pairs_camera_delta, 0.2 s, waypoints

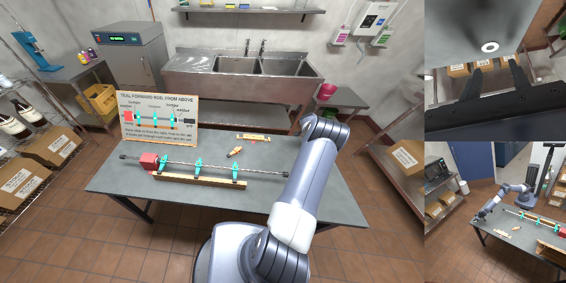R 644 -14 847, 70 40 59, -13 -74 66, 47. Base. Head 8 48. Camera 1526, 0 -67 -74

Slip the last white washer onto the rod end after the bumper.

position x=+1 y=+6 z=+7 | base forward=+0 left=+0 turn_left=+0.0
